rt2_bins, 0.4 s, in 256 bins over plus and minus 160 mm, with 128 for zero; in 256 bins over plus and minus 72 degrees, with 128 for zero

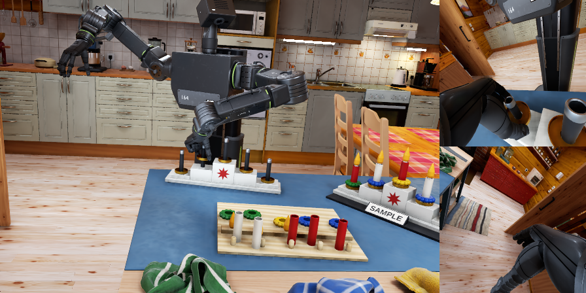R 494 -283 336, 0 0 -100, 100 0 0, 81, tips 13 -10 103, 18 89 104, 3 90 105, -11 90 102, -24 88 86. L 383 161 98, -33 13 -94, 39 92 0, 29, tips 13 -9 105, 12 -63 106, 5 -37 53, -8 -36 48, -18 -35 43. Base. Camera 1519 724 480, -88 -39 -26, -42 91 7

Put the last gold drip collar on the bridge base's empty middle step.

0 128 128 128 128 128 128 0 128 128 128 128 128 128 128 128 128 128 128 128 128 128 128 128 129 115 128 128 128 211 128 128 128 128 128 128 128 128 129 128 129 130 128 129 129 128 128 128
